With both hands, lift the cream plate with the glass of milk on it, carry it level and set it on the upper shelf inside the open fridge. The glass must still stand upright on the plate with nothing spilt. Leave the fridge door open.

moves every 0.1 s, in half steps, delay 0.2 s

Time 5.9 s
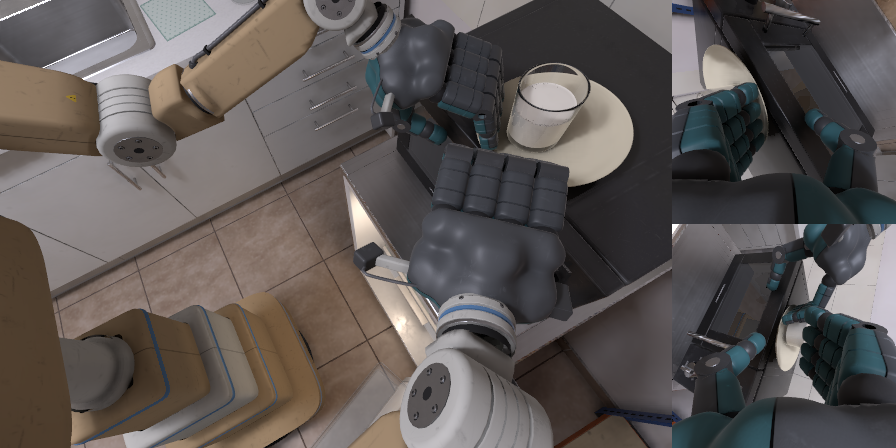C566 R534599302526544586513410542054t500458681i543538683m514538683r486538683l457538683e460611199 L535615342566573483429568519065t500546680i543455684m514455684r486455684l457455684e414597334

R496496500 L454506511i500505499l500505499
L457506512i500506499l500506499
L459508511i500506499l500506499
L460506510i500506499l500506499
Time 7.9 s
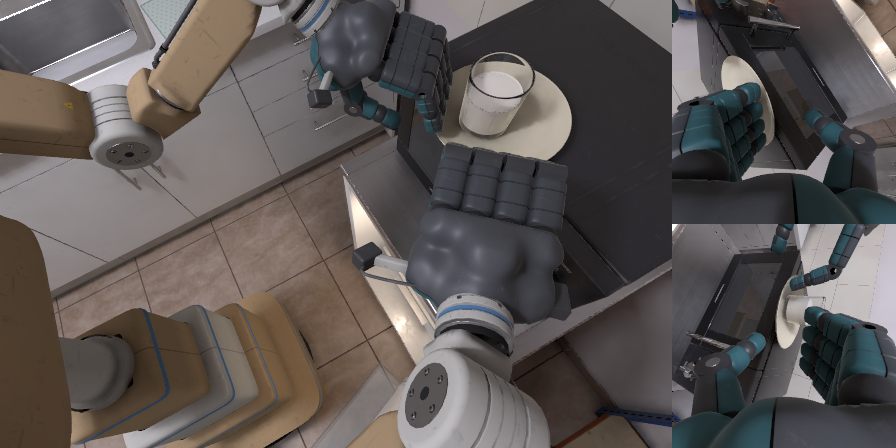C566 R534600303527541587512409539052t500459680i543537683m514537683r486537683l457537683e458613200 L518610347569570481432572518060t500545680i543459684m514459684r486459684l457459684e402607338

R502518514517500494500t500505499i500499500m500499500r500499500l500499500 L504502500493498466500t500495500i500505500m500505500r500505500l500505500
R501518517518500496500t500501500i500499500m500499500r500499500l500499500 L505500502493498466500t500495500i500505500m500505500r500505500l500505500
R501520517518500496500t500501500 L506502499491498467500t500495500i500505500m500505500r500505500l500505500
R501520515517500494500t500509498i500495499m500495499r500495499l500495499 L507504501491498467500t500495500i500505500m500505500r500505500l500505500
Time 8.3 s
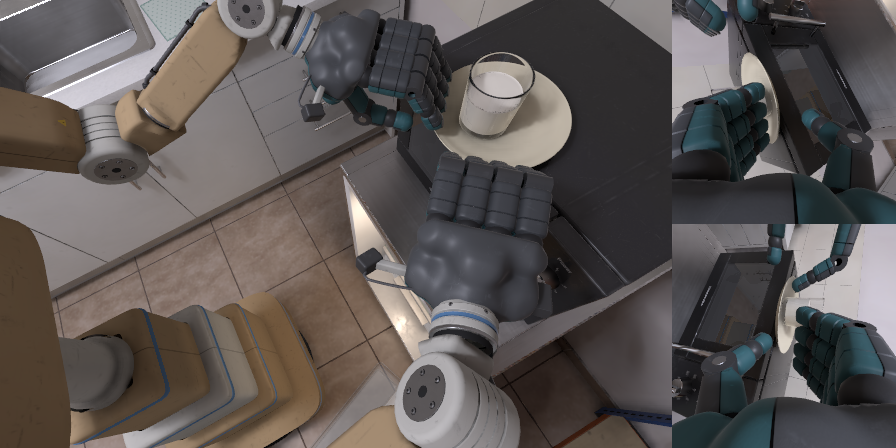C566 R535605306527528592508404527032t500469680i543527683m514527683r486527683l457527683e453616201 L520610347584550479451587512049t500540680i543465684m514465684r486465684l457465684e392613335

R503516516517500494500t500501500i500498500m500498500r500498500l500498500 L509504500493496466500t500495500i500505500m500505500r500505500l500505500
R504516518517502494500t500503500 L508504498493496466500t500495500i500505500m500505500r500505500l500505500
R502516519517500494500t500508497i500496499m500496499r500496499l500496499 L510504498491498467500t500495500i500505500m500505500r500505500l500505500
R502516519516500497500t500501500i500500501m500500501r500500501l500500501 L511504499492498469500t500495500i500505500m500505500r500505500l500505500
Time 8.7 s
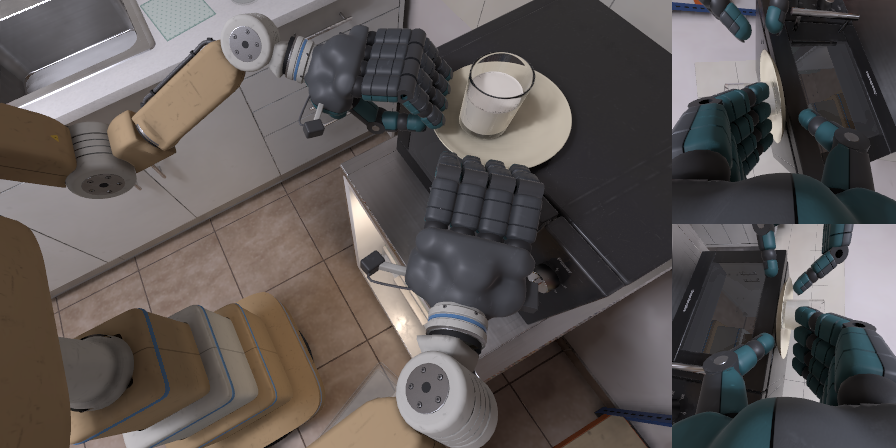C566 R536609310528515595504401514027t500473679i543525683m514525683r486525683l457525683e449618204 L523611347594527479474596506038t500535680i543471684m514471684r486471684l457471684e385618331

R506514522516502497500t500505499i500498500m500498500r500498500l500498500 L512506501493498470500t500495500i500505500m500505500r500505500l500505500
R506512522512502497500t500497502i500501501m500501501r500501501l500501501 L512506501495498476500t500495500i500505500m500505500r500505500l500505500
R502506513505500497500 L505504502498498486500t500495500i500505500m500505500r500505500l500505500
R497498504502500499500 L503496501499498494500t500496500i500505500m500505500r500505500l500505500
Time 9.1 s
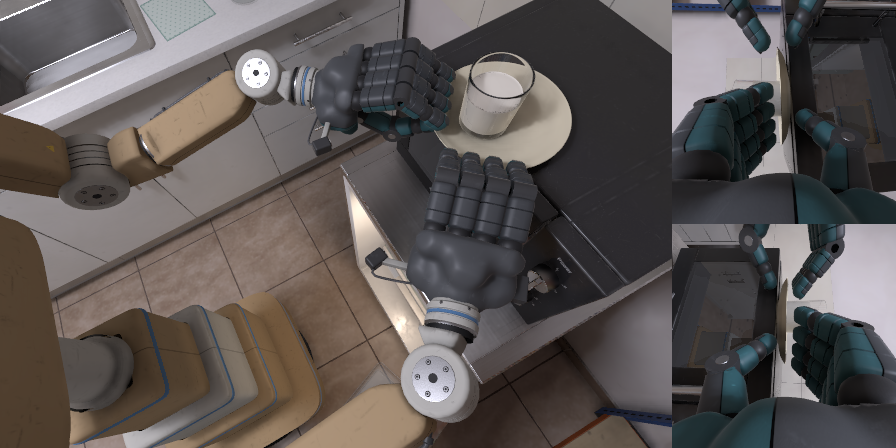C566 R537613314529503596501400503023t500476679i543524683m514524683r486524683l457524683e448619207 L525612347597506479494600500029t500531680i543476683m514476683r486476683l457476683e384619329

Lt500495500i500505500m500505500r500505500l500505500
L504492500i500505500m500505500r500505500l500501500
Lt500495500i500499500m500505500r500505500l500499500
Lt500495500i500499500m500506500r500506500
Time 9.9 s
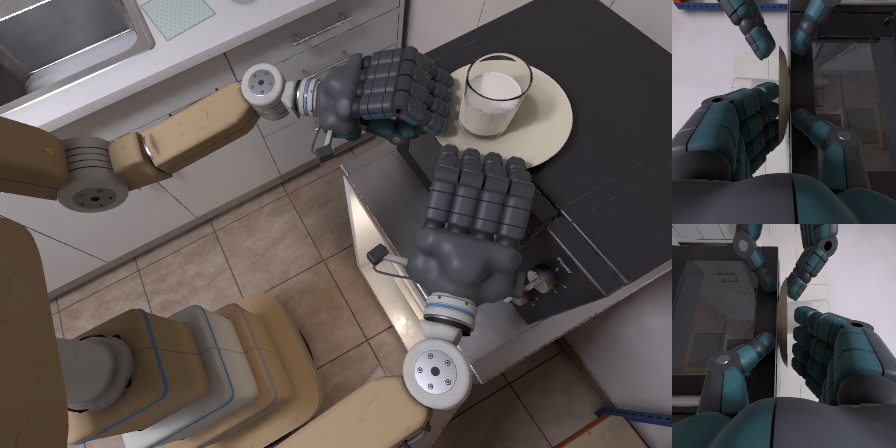C566 R537614316529501596500400500025t500473680i543524684m514524684r486524684l457524684e448618209 L525614347598501479499600498017t500525681i543483684m514483684r486483684l457483684e384619328

hold
hold
Lt500495500
Lt500495500
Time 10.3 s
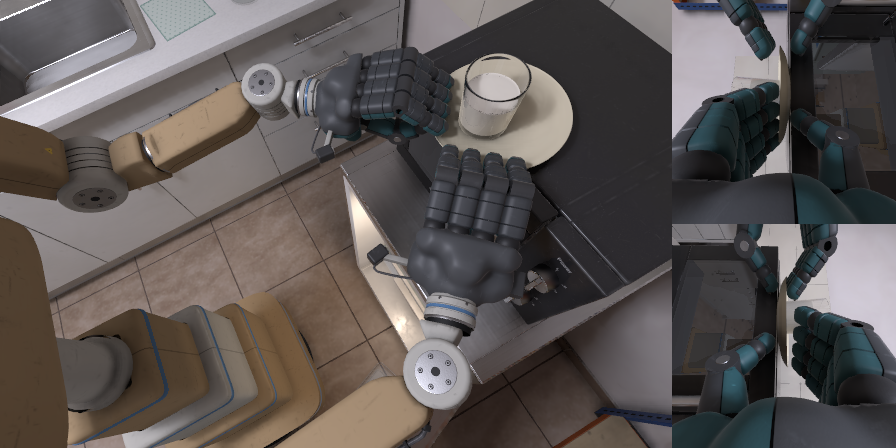C566 R538614316529501596500400501025t500473680i543524684m514524684r486524684l457524684e448618209 L525614347598501479499600498014t500523680i543483684m514483684r486483684l457483684e384619328

Lt500495500m500502499r500502499
Lt500495500
Lt500494500
Lm500501500r500501500
Lt500494500
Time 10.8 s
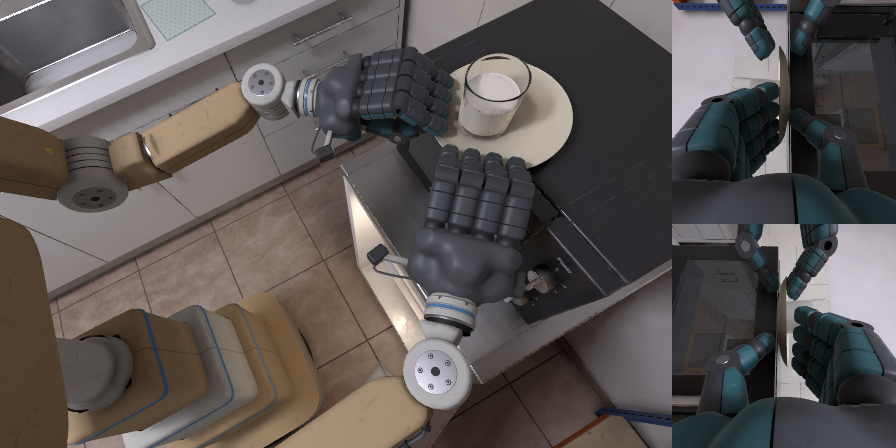C566 R538614316529501596500400501025t500473680i543524684m514524684r486524684l457524684e448618209 L525614347598501479499600498011t500518681i543482684m514482684r486482684l457482684e384619328

Lt500493500
Lt500493499
Lt500493499
Lt500494497i500503499m500503499r500503499l500503499
Rt500505500i500494500m500494500r500494500l500494500 L504488503501502497500t500487494i500507498m500507498r500507498l500507498
L501488506501510497500t500480489i500510496m500510496r500510496l500510496
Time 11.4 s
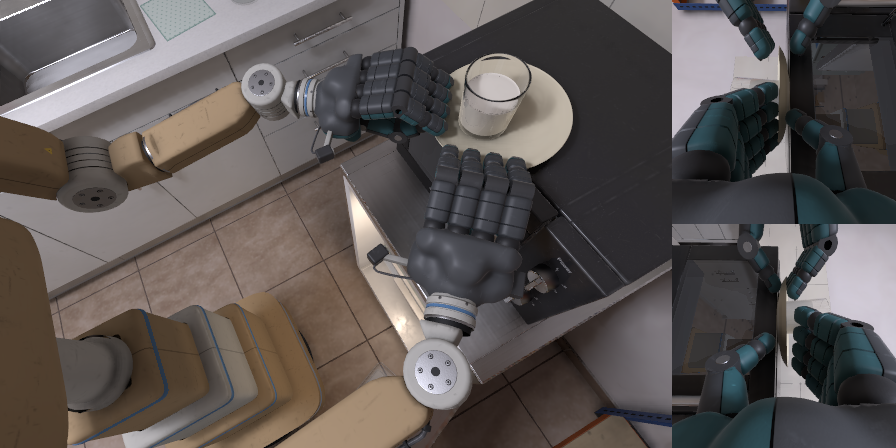C566 R538614316529501596500400501025t500473680i543524684m514524684r486524684l457524684e448618209 L525614347598501479499600498008t500515681i543482684m514482684r486482684l457482684e384619328

Rt500505500i500494500m500494500r500494500l500494500 L497492508501518497500t500480490i500511496m500510496r500510496l500511496
R496496502t500505500i500494500m500494500r500494500l500494500 L494492510501522497500m500510496r500510496
Rt500505500i500494500m500494500r500494500l500494500 L492492511499522498500
Rt500505500i500494500m500494500r500494500l500500499 L492492506500520500500
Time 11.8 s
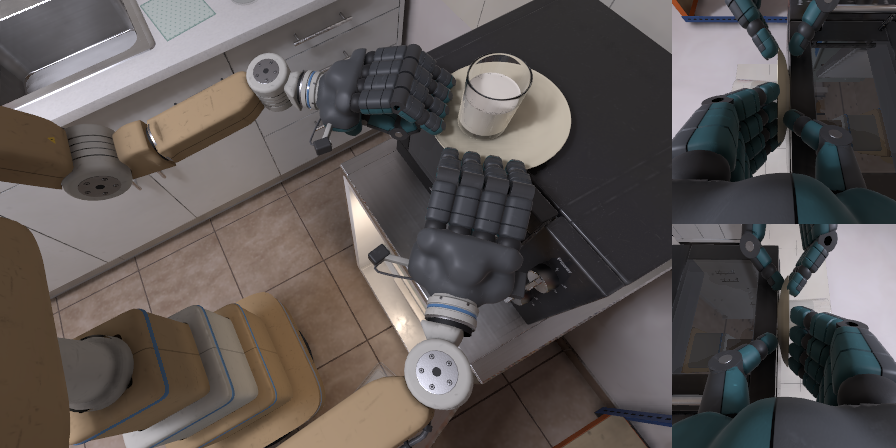C566 R538614316529501596501400501014t500478680i543518684m514518684r486518684l457518684e448618209 L526614348595500468499600499002t500512679i543484683m514484683r486484683l457484683e386616335

Rt500505500i500494500m500497500r500494500l500501500 L493490503502516499500
Rt500505500i500494499m500500499r500499499
Rt500505500i500494499
Rt500505500i500493499m500500499l500503499
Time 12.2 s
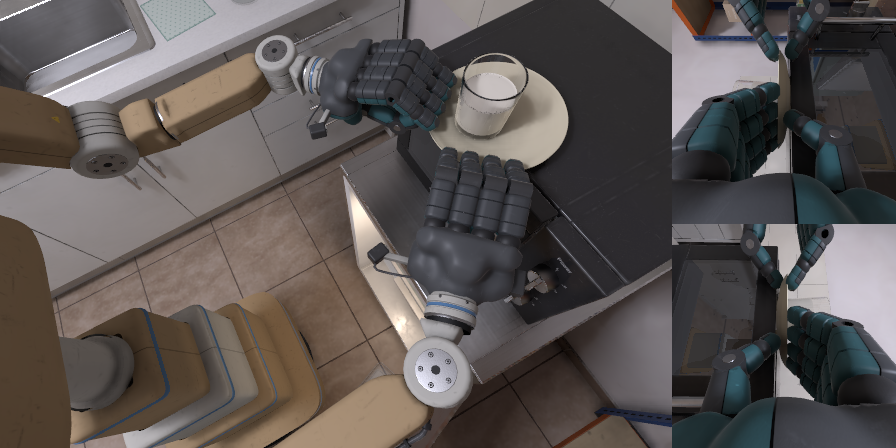C566 R538613316529500596500400500006t500483680i543515684m514515684r486515684l457515684e447618209 L525613350591500459499600499002t500512679i543484683m514484683r486484683l457484683e388613341

Rt500505500i500494500 L492492497
Rt500504500
hold
Rt500500499
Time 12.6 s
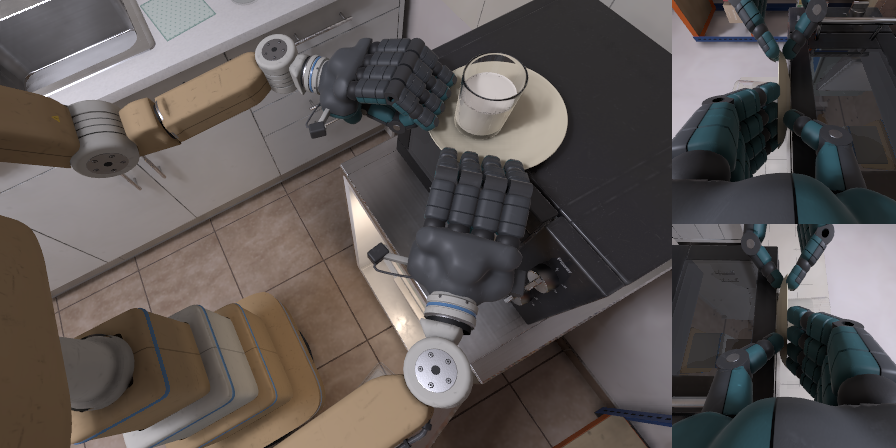C566 R538613316529500596500400500002t500487681i543515684m514515684r486515684l457515684e447618209 L525614350591500460499600499002t500512679i543484683m514484683r486484683l457484683e388613341

Ri500497500
R496490497t500509496i500495498m500495498r500495498l500495498 L492484497
R492478497500498500500t500517492i500492497m500492497r500492497l500492497 L487472495
R480468496500494500500t500522489i500489496m500489496r500489496l500489496 L472462491500500500500
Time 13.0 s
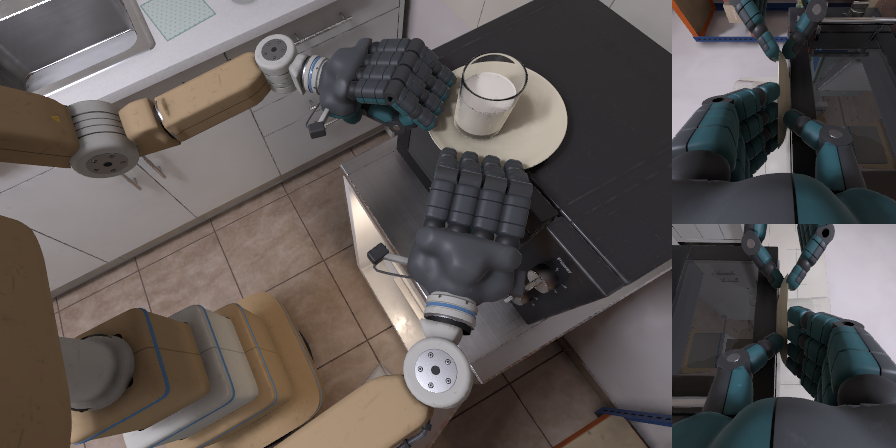C566 R538613316529501596500400501002t500487680i543515684m514515684r486515684l457515684e447618209 L525613350591500460499600499002t500512679i543484683m514484683r486484683l457484683e388613341

R464460495502488499500m500491497r500491497 L454460487500496500500
R447464496502482499500 L431466486499494498500
R433476503502478499500 L413476488501490497500
R426486511502474499500 L402484494501488497500
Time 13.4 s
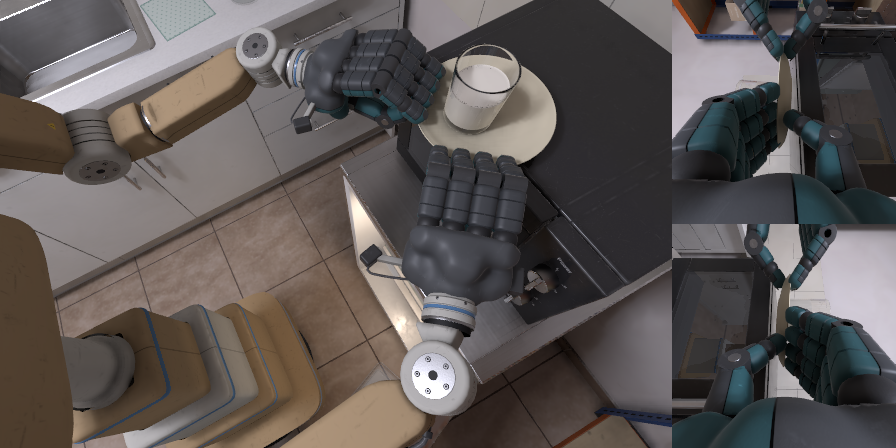C566 R531608315521501598501400501000t500490679i543512683m514512683r486512683l457512683e447619206 L516607348593501463498600498002t500512679i543484683m514484683r486484683l457484683e378618338

R421490515501470502500 L397490498498486496500
R420490518501468502500 L398492500498486496500
R420492518502468499500 L399494497499486498500
R419492516502468499500 L401494496499486498500
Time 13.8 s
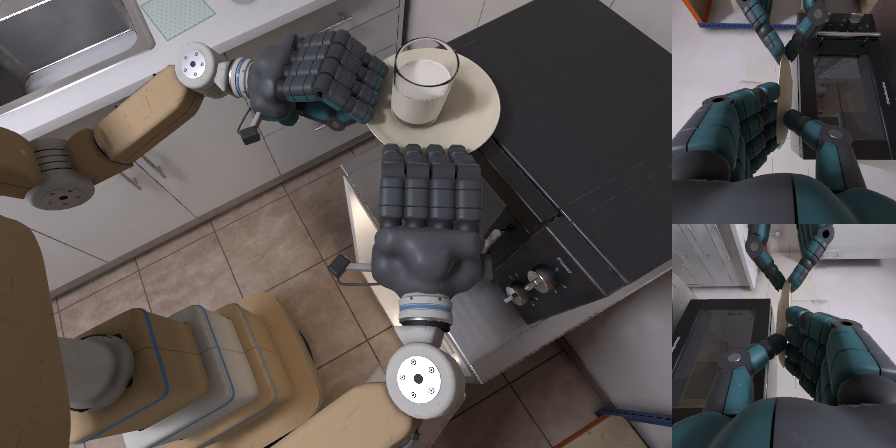C566 R514607318501501600503400501000t500490679i543512683m514512683r486512683l457512683e444620208 L494605348597501476498600497002t500512679i543485683m514485683r486485683l457485683e357625330

R417496517502468499500 L400498494499486498500t500483492i500510496l500510496
R418502519502468499500 L400506494501486497500
R418512519500468500500 L403514495500486496500
R417520522500468500500 L408524497500484496500
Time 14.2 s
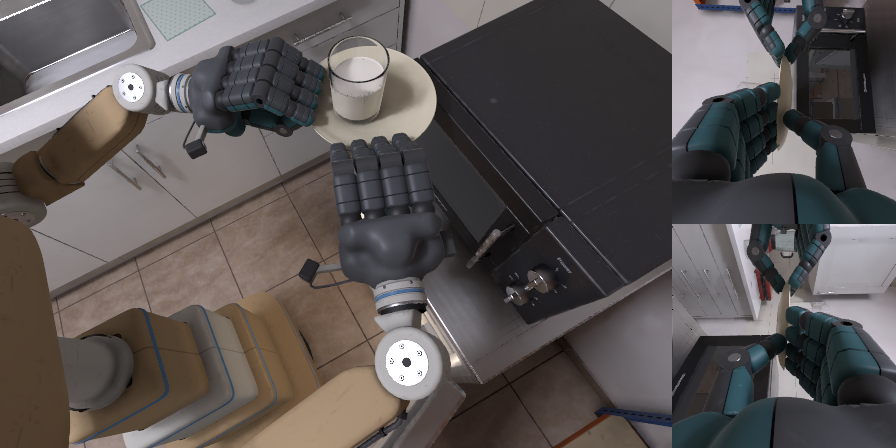C566 R497608322480500598503400501000t500491679i543513683m514513683r486513683l457513683e441621212 L472606348599501488498600496001t500512679i543485683m514485683r486485683l457485683e334625320

R419528521503468501500 L410532496501484497500
R422534522503468501500 L412534496499486498500
R424536521500470500500 L417536497499486498500
R430534520500472500500t500518491m500491496r500491496l500490495 L426536498501486497500
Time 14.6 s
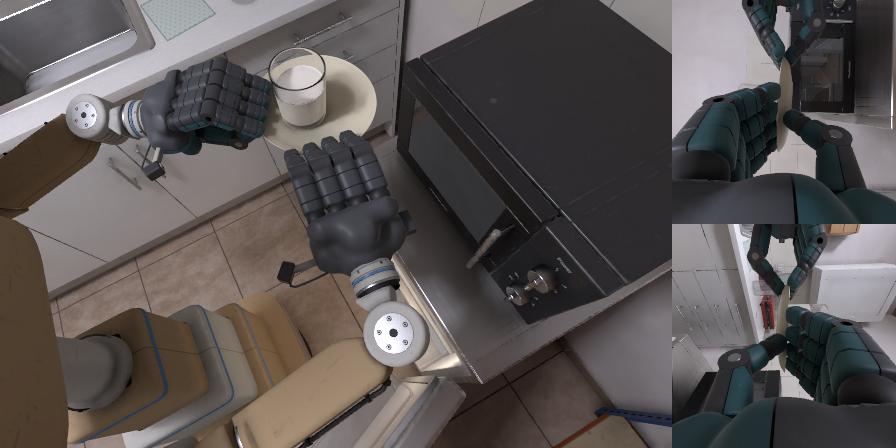C566 R480615327460500592505400502000t500491678i543513683m514513683r486513683l457513683e438621220 L452613348600500501500600495000t500512679i543486683m514486683r486486683l457486683e313620306

R437530517500476500500 L437532497501488497500
R451522512500480500500 L452524496502490499500
R462516509501484497500 L467518496502492499500
R475508508501490497500 L480510496
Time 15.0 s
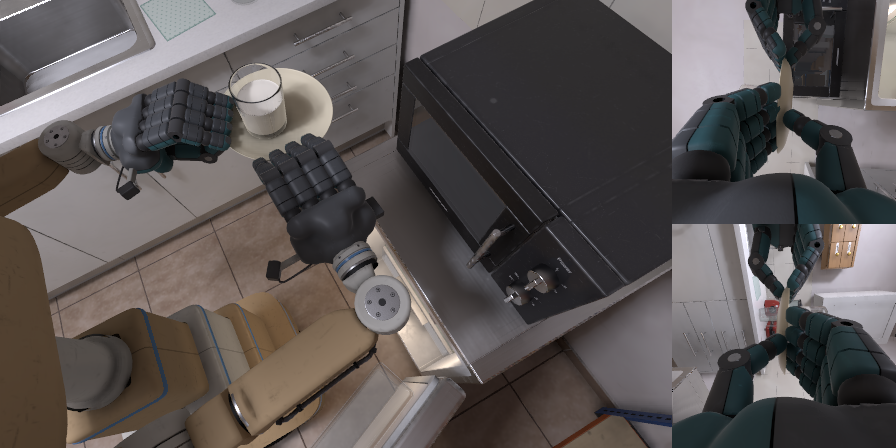C566 R467622330445499584506400503000t500491678i543513683m514513683r486513683l457513683e436620227 L436621349599500510500600495000t500512679i543486683m514486683r486486683l457486683e302613296

R486502502
hold
hold
hold
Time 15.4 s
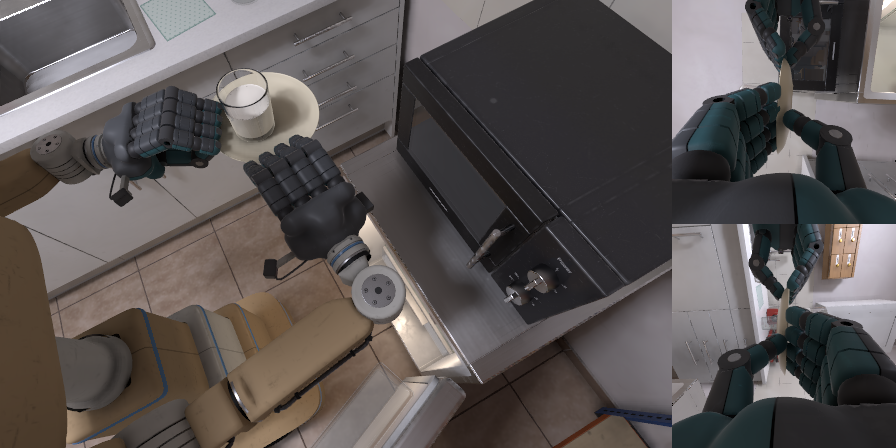C566 R464624331442500582505400504000t500491678i543513683m514513683r486513683l457513683e436619228 L433623349599500513500600495000t500512679i543486683m514486683r486486683l457486683e300611294

R496492500t500509496i500496498m500495498r500496498l500495497
R496490500t500500501i500499500m500499500r500500501l500500501 L505496496
R496488500502498499500t500499500i500501500m500501500r500501500l500501500
R494486501t500498500i500502500m500502500r500502500l500502500
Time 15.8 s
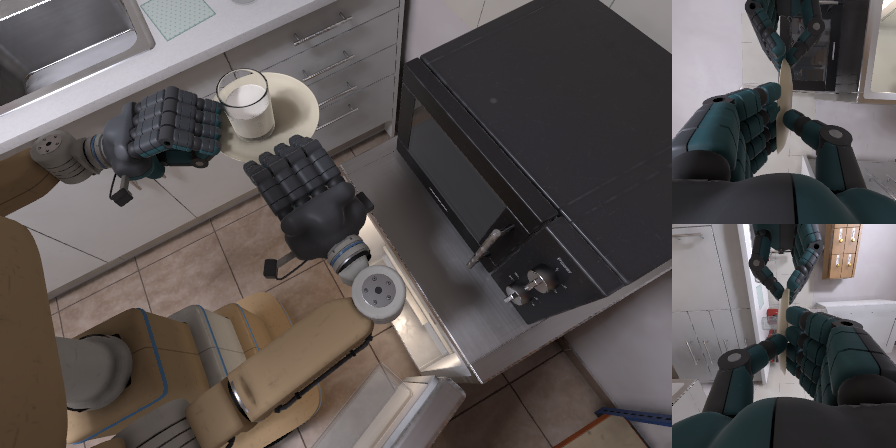C566 R464624331442500582505400504000t500491678i543513683m514513683r486513683l457513683e436619229 L433623349599500513501600494000t500512679i543486683m514486683r486486683l457486683e299611294

R493488508t500499499 Lt500484493m500509496
R492494515t500499499i500503500m500503500r500503500l500503500 Ll500508497
R491496518t500497499i500503500m500503500r500503500l500503500
R491496518
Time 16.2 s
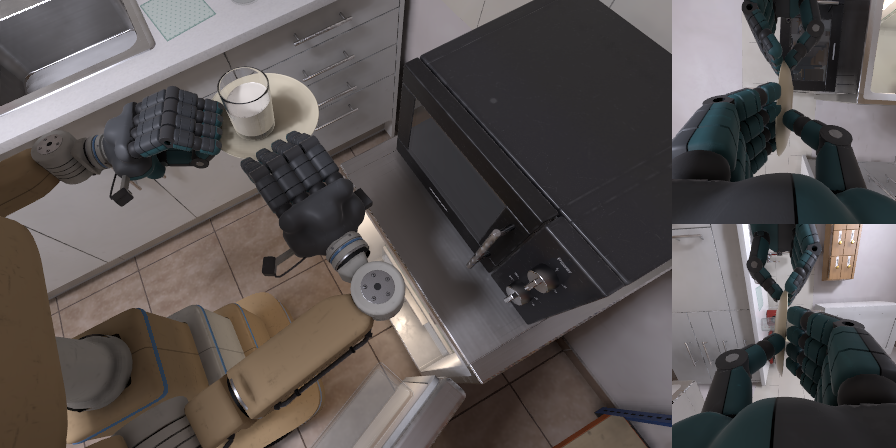C566 R463623333441500581505400503002t500487679i543515683m514515683r486515683l457515683e436619230 L433623349599500513501600494000t500511678i543486683m514486683r486486683l457486683e300612293

R494496512
R496496506
Rt500499500 Lt500486495m500510496
hold
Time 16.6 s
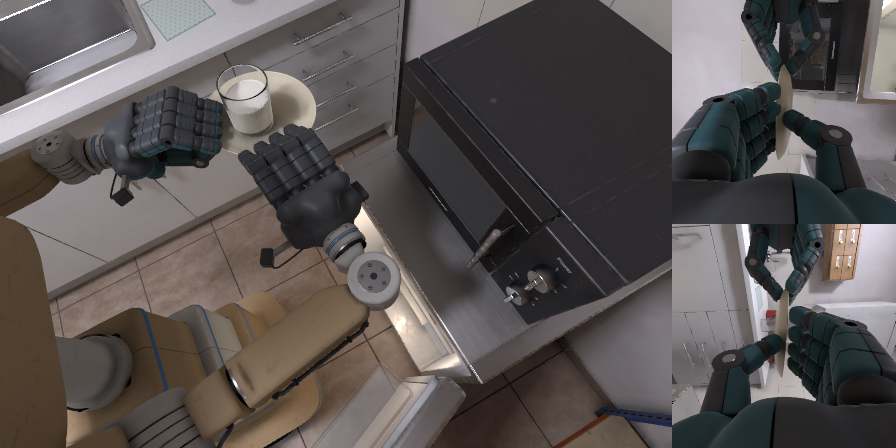C566 R462623336441500581505400503007t500485678i543517683m514517683r486517683l457517683e436618232 L433623349599501513500600494000t500511678i543486683m514485683r486486683l457486683e300612293

hold
Rt500494502i500495500m500495500r500495500l500495500
hold
R498496501t500495502i500495500m500495500r500495500l500495500
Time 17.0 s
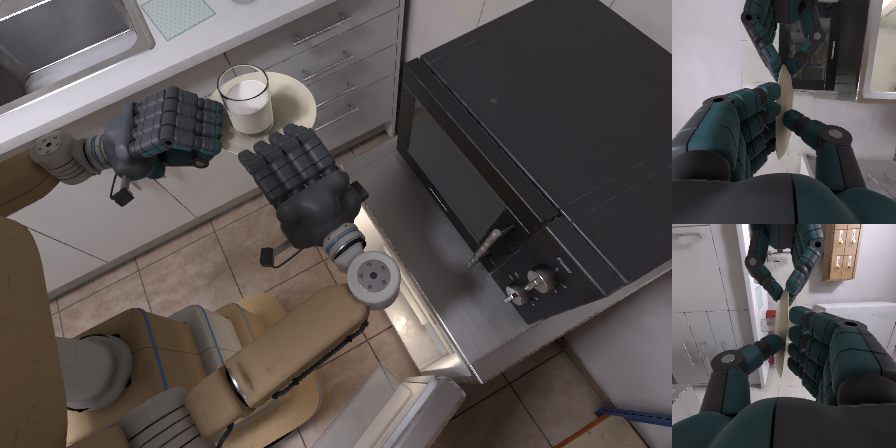C566 R462623336441500581505400503008t500483678i543517683m514517683r486517683l457517683e435618232 L433623349599501514500600494000t500511678i543485683m514485683r486485683l457485683e300611293

Rt500497502i500495500m500495500r500495500l500495500
Rt500498501i500495500m500495500r500495500l500495500 Li500508497m500511495
Ri500500499m500500499r500500499l500500499
Rt500503499i500500499m500500499r500500499l500500499
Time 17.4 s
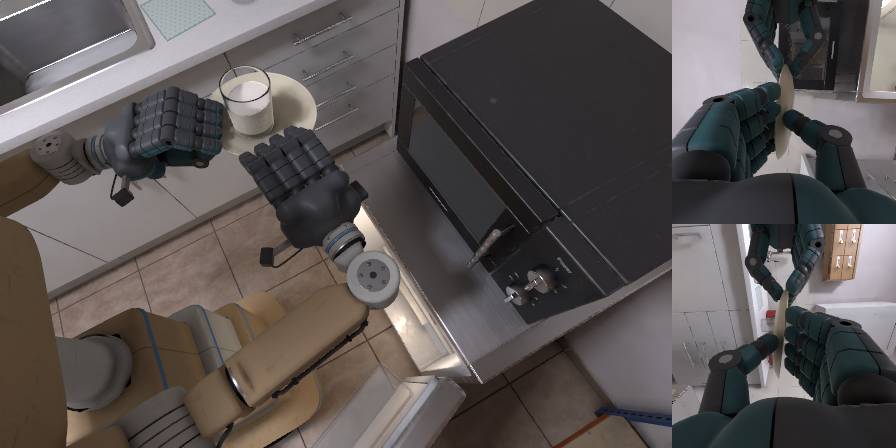C566 R462624336441500581505400503007t500478680i543511684m514511684r486511684l457511684e435618232 L433623349599501514500600494000t500511678i543485683m514485683r486485683l457485683e300612293

L504492494
R499496498t500505499
Ri500499500m500499500r500499500l500499500
R501498497t500505499
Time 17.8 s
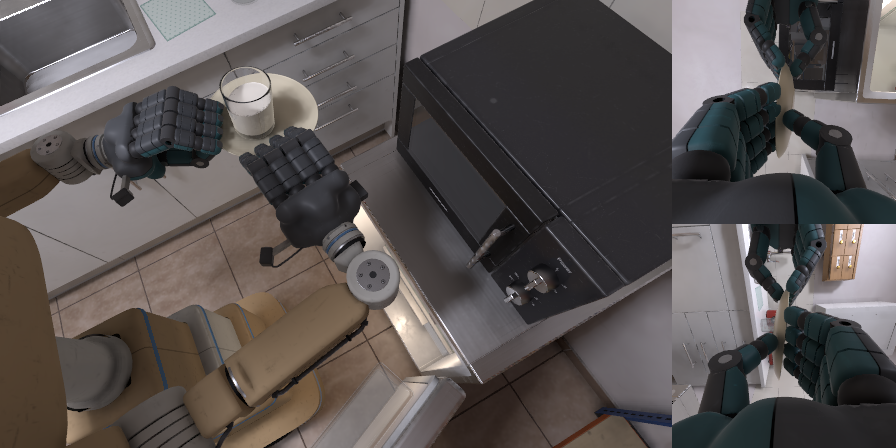C566 R462624336441500581505400503007t500478680i543510683m514510683r486510683l457510683e435618232 L433623349599501513500600494000t500511678i543485683m514485683r486485683l457485683e300612293

Rm500498500
Rt500506498i500498499m500498499r500498499l500498499
Rt500507498i500497499m500497499
R499496498t500507497r500497499l500497499
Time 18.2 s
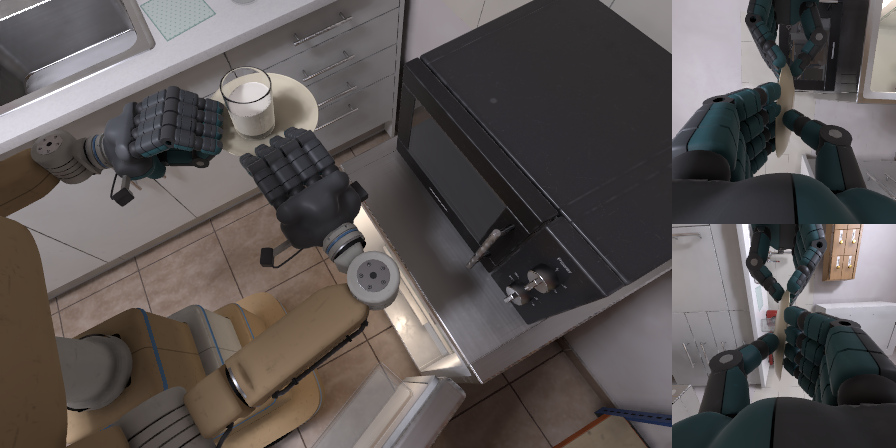C566 R462624336441500581505400503005t500479680i543510683m514510683r486510683l457510683e435618232 L434623349599501513500600494000t500511678i543485683m514485683r486486683l457486683e300612293

Rt500508497m500497499
Rt500508497i500497499 Lt500487495i500509496m500512494
Rt500509497m500496499r500497499l500497499
Ri500497499
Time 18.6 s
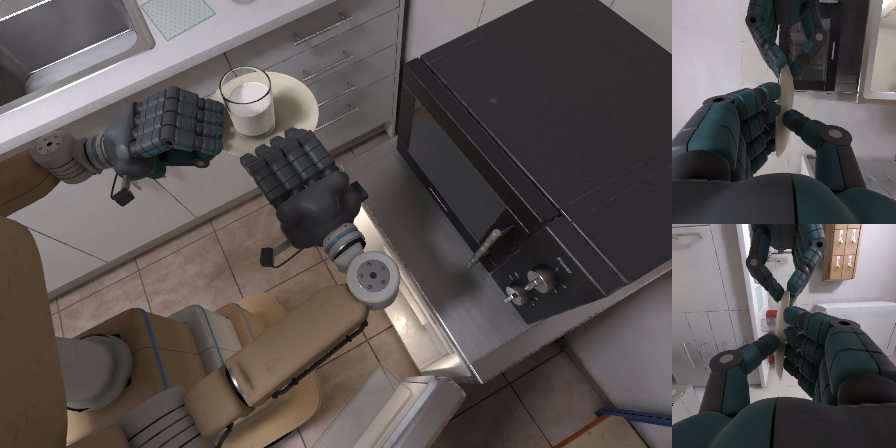C566 R462624336441500581505400503004t500480679i543510683m514510683r486510683l457510683e435618232 L434623349599501513500600494000t500511678i543486683m514486683r486486683l457486683e300612293

R500502496502502499500t500510497i500496499 L503502492500502496500
R502516490503504501500r500496499l500496499 L504516489501504493500
R501528484504506503500t500511496m500495498 L507532486500506491500
R502536481504508503500t500511496i500495498m500494498r500495498l500495498 L508542485498508490500
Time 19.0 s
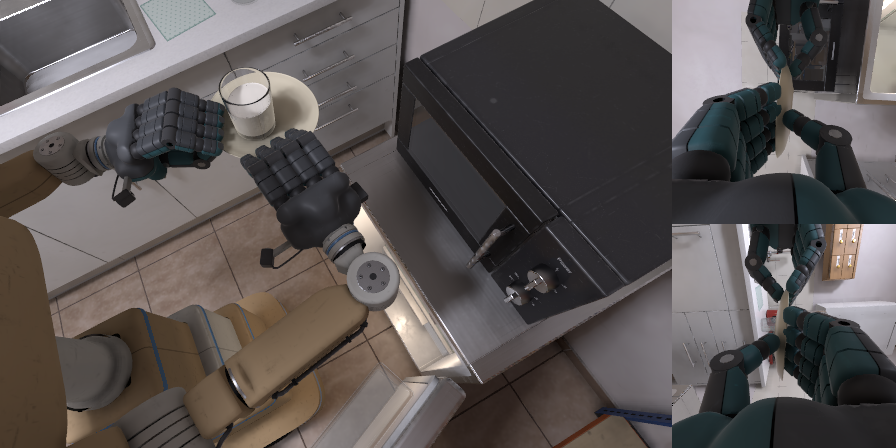C566 R462626335442499582506400503003t500481679i543509683m514509683r486509683l457509683e435619231 L434625348599499513502600494000t500511678i543486683m514486683r486486683l457486683e301612292

R504536480504508503500t500512495i500495498 L508542485498508490500
R503532483504506500500 L507536488499508489500
R501520488504504500500t500513495i500494498r500495498l500495498 L504522489
R499508494t500513495m500493497 L501508493
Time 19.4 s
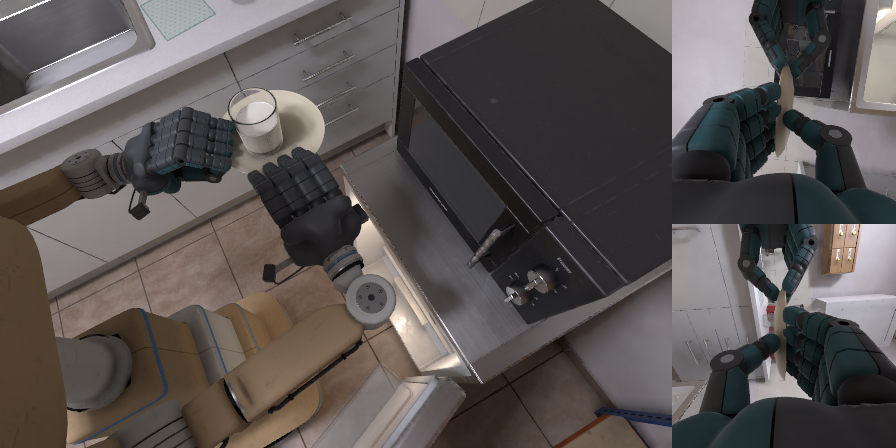C566 R463634332446496584508400500001t500482679i543509683m514509683r486509683l457509683e433620228 L436635346599493508508599492000t500511678i543486683m514486683r486486683l457486683e306615292

hold
Rt500514495r500494498l500494498 L498494496
Rt500515494i500493497
R499498498 L498496496
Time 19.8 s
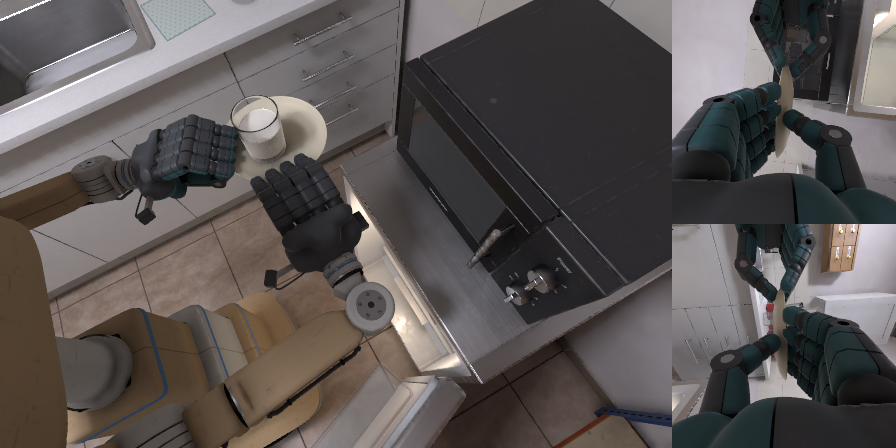C566 R463635331447495585508400500001t500482679i543509683m514509683r486509683l457509683e433620227 L436637346599492508508599491000t500511678i543486683m514486683r486486683l457486683e307616292

R499502498t500516493m500492496r500493497l500493497 L500500496
R498508496e505510502 L500508496e503516507
R498516496t500517493i500492496m500491496e505522502 L500514496e502526508
R499522498e504528503 L498520496e502532508
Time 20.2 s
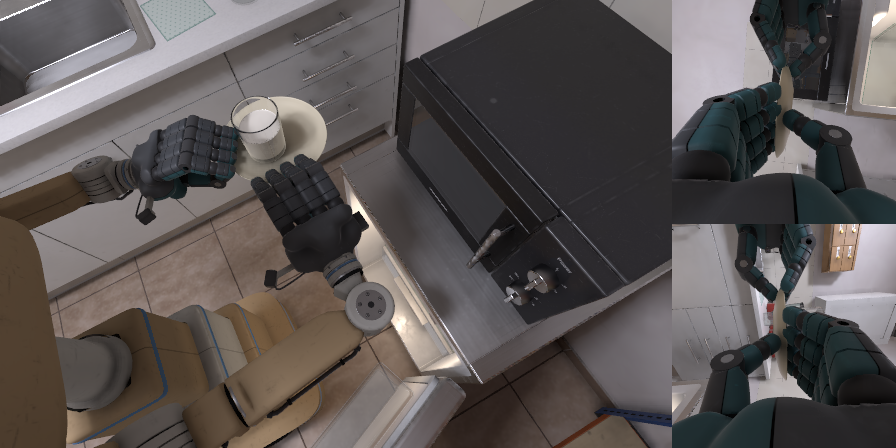C566 R463636331447495585508400500000t500482678i543508683m514508683r486508683l457508683e433621227 L436638346599493508508599492000t500511678i543486683m514486683r486486683l457486683e307616293

R499526498e506530504 L498524496e502536508
R499534498e505536502 L498532496e503542507
R498540496e505540502 L498538496e503546507
R498544496e506540504 L500542496e506546508
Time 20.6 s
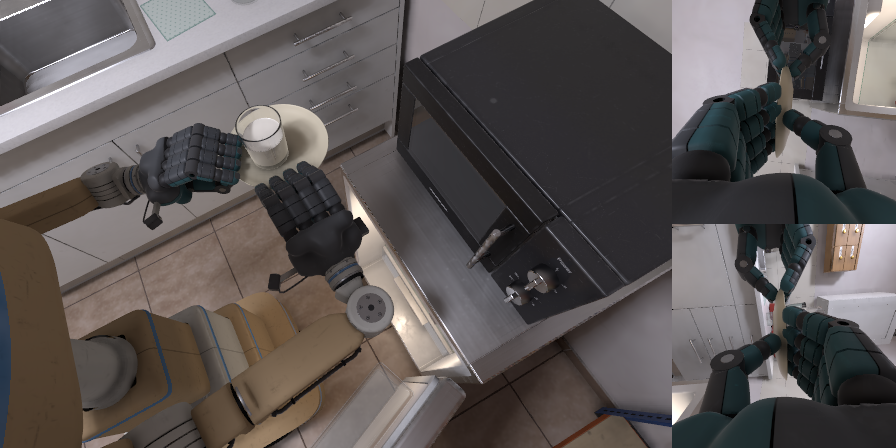C566 R463642331447496585508400500000t500482678i543508683m514508683r486508683l457508683e433626227 L436644346599493508508599492000t500511679i543486683m514486683r486486683l457486683e307622293

R499546498e508538503 L500546496e506546508
R499544498e508538503 L498542496e504546509
R499540498e506540504 L498538496e503544507
R499536498e505540502 L498536496e503544507
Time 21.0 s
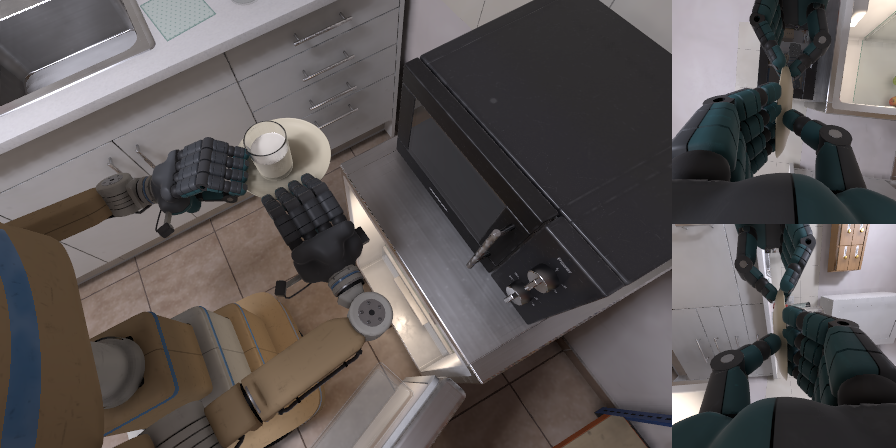C566 R463653331447495585508400500000t500482678i543508683m514508683r486508683l457508683e434636227 L436655346599493508508599492000t500511679i543486683m514486683r486486683l457486683e307631293

R499536498e505540502 L498534496e503544507
R498538496i500491496m500490496r500492497l500492497e505540502 L498536496e503544507
R498538496e505540502 L498536496e503544507
R499536498e505540502 L498534496i500509496m500512494l500509496e503544507
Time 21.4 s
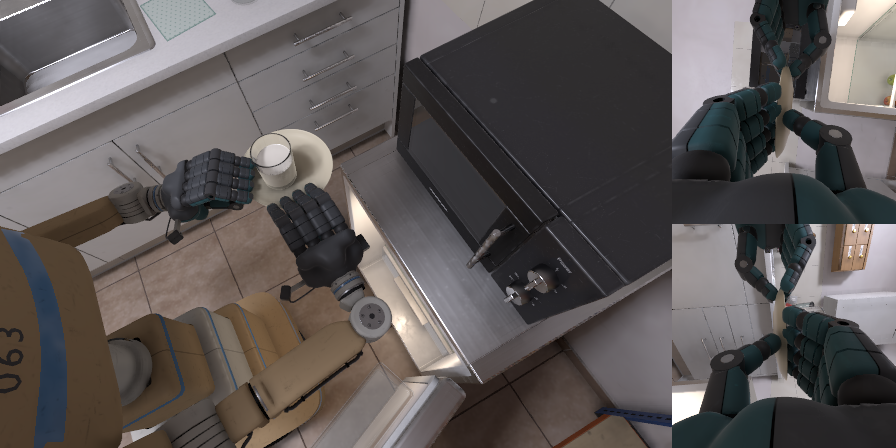C566 R463662331447495585508400500000t500482678i543508683m514508683r486508683l457508683e434645227 L436664346599492508508599492000t500511679i543486683m514486683r486486683l457486683e307640293

R499538498e505540502 L501536497e503544507
R499536498e505540502 L499536498499502498500e503544507
R499538498e505540502 L498536496e503544507
R499538498e505540502 L498534496e503544505
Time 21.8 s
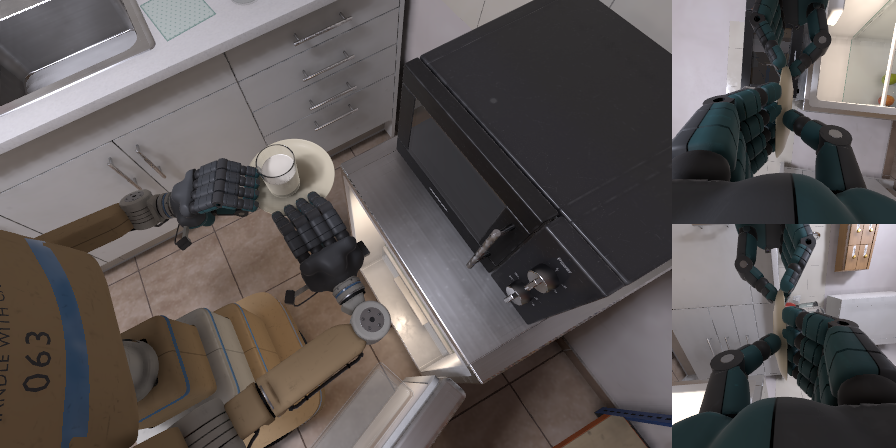C566 R463673331447495585509400500000t500482678i543508683m514508683r486508683l457508683e434656227 L436674346599493507508599491000t500511679i543486682m514486683r486486682l457486682e307651293

R498540496e505540502 L498538496e503544505
R498538496e505540502 L500538496e503544507
R499538498e505540502 L500536496e503542507
R499536498e504540503 L498534496e503542505
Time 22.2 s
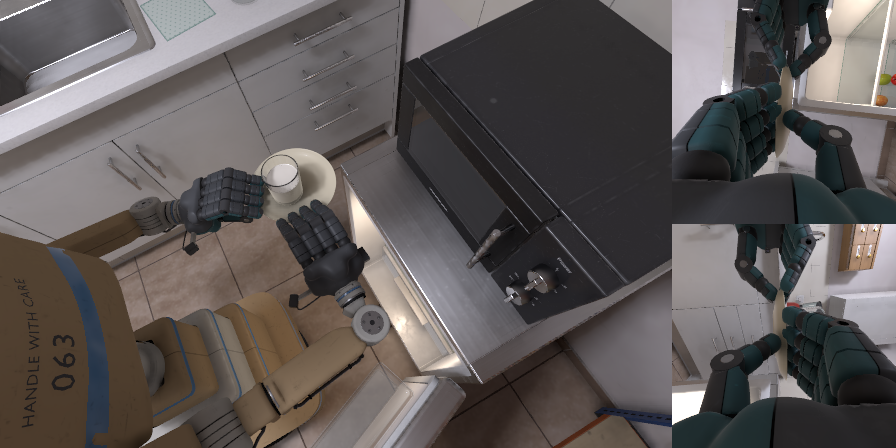C566 R463682331447496585508400500000t500482678i543508683m514508683r486508683l457508683e434666227 L436684345599493507508599491000t500511679i543486682m514486683r486486682l457486682e308660293

R497536499e504540503 L499532498e501542506
R497536499e504540503 L499532498e502542508
R499536498e504540503 L498534496e503542507
R499538498e505540502 L500538496e505542506
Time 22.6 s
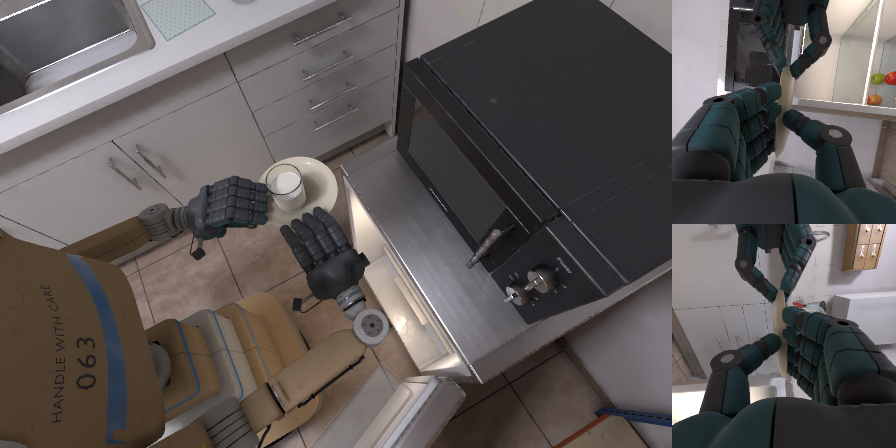C566 R463691331447495585509400500000t500482678i543508683m514508683r486508683l457508683e434675227 L436692346599493507508599491000t500512679i543486682m514486682r486486682l457486682e307669293

R499538498e505540502 L500536496e505542506
R499536498e504540503 L499532498e503542505
R499536498e504542503 L499534498e503542507
R499536498e504542503 L498536496i500507497e503542507
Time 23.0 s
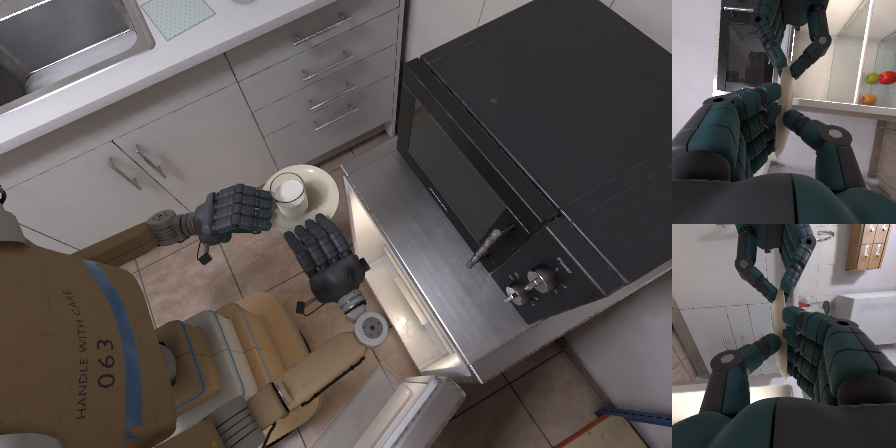C566 R463699331447495585509400500000t500482678i543508683m514508683r486508683l457508683e434682227 L436700345599493507508599491000t500512679i543486682m514486682r486486682l457486682e308675293

R499538498e504542503 L498536496e503542505
R499538498e504542503 L501536497e503542507
R499538498e504542503 L501536497e503542507
R499536498e504542503 L499534498e503540507
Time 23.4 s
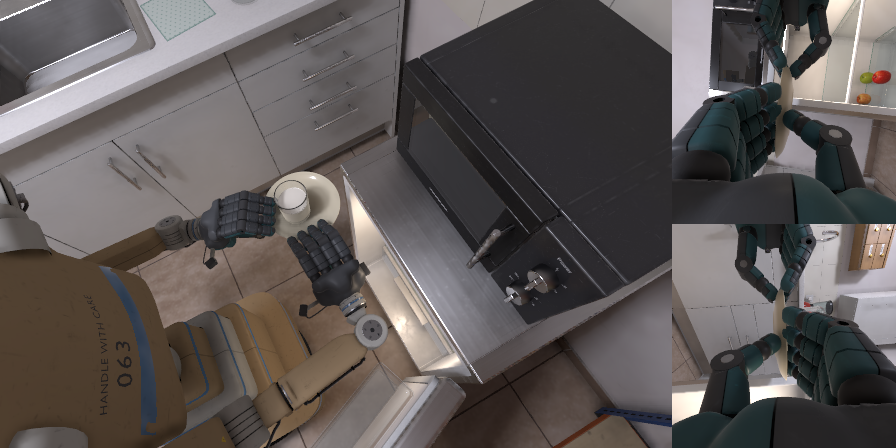C566 R463709331447496585509400500000t500482678i543508683m514508683r486508683l457508683e433694227 L436710345599493507508599491000t500512679i543486682m514486682r486486682l457486682e308686294

R497536499e504542503 L498534496e503540505
R497536499e504542503 L498534496e503540505
R499536498502500499500t500516494m500490495r500493497l500492496e504542503 L501534497e503540505
R499536498e504542503 L501534497e503540507
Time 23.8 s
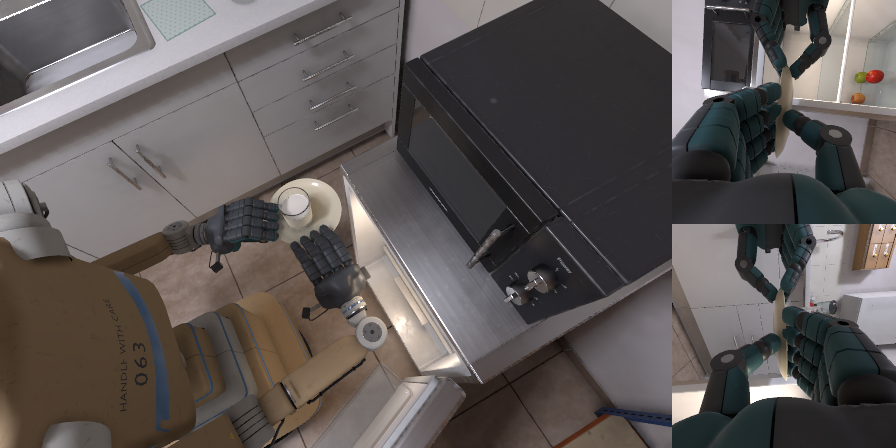C566 R463718331447496585508400500000t500482678i543508683m514508683r486508683l457508683e433703227 L435719345599493507508599491000t500512679i543486682m514486683r486486682l457486682e308694294

R499536498e504542503 L499534498e503540507
R497536499e504542503 L499534498e503540507
R499534498e504542503 L501532497e503540505
R499534498e503544501 L500530496e503540505
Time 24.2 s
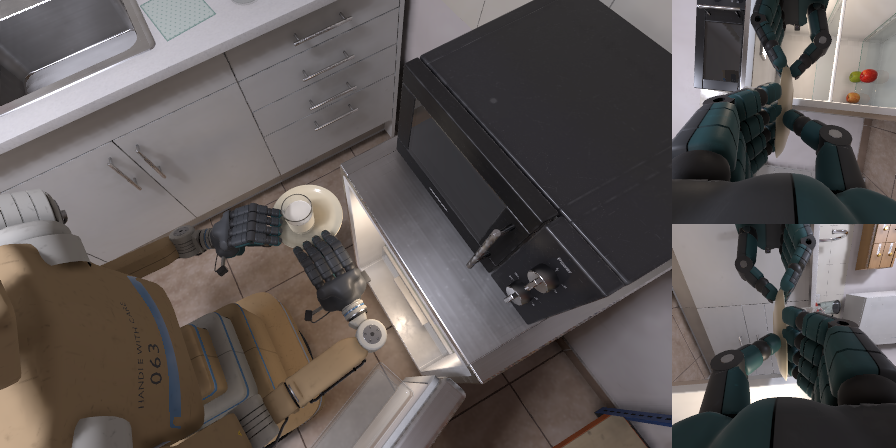C566 R463727331447496585509400500000t500482679i543508683m514508683r486508683l457508683e433713227 L436728346599493507508599491000t500512679i543486682m514486682r486486682l457486682e308702295

R499528498e503544501 L501526497e500538504
R497522499e501540502 L499522498e501534506
R497516499e504528503 L499514498e503526505
R499510498e505514502 L499508498e504516505
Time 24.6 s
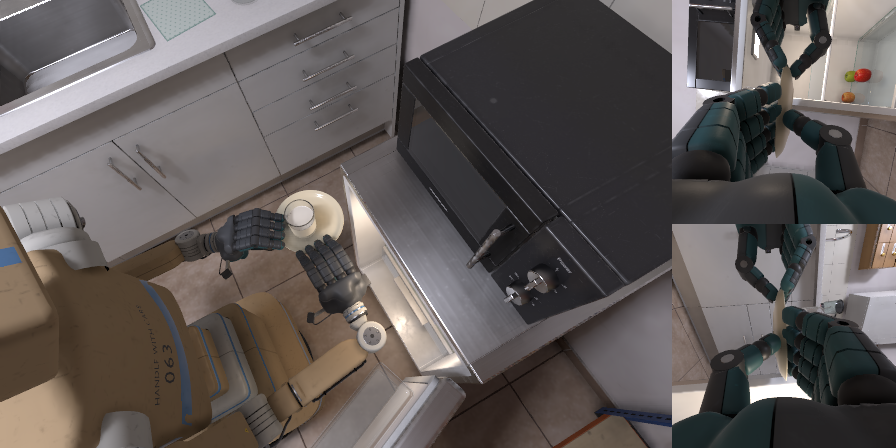C566 R463733331447496585509400500000t500482679i543508683m514508683r486508683l457508683e433720227 L436734345599493507508599491000t500512679i543486682m514486682r486486682l457486682e308708295

Re505504502 Le506510504
hold
hold
L501496497501500497500
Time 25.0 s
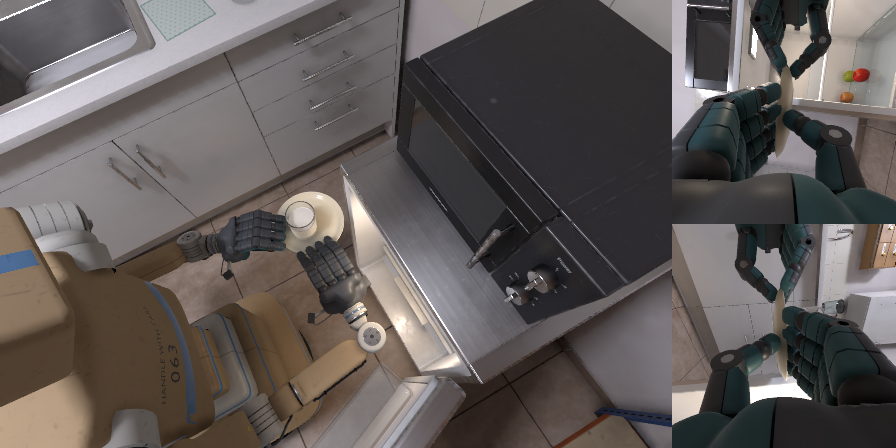C566 R463735331447496585509400500000t500482679i543508683m514508683r486508683l457508683e432724227 L436737346599493507508599491000t500512679i543486682m514486682r486486682l457486682e307711295

hold
L499494498501502497500
R497502499e504506503 L498500496e501508506
R497516499e504520503 L498514496e504518503
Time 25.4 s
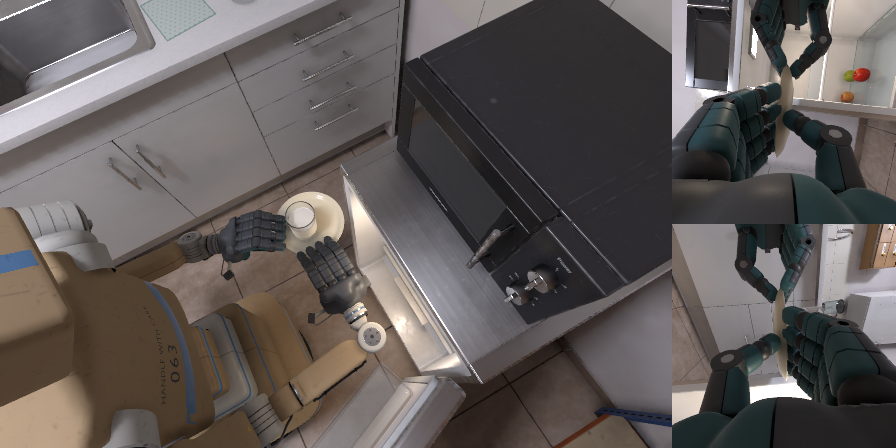C566 R463735331447496585509400500000t500482679i543508683m514508683r486508683l457508683e433724227 L436737346599492507508599491000t500512679i543486682m514486682r486486682l457486682e308711295

R499534498e505536502 L498530496e504532503
R499546498e505544502 L501542497r500509497l500510496e505540506
R499552498502500499500e505544502 L501552497e508542507
R499546498e505542502 L499544498e505540506
